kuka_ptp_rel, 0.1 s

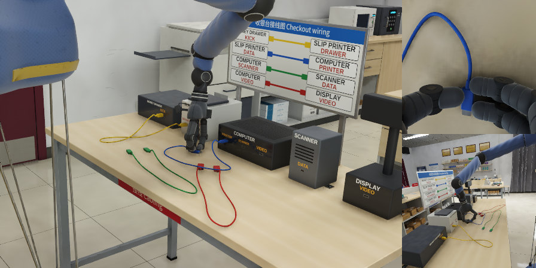R joints 77 15 -112 77 -74 2 130, 713 -53 806, -23 -10 -97, 88 39 -25, 6, tips 0 -17 159, 15 10 160, -15 14 158. Torso joints 890. Base. Camera -562 -1204 1426, 72 63 -31, 67 -74 4

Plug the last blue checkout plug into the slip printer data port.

PTP_REL {A1 -0.03, A2 1.82, A3 0.36, A4 3.27, A5 2.28, A6 -3.35, A7 1.26}
GRIP(0.0)
SET_base({forward 0.0, left -0.1, turn_left -0.05})
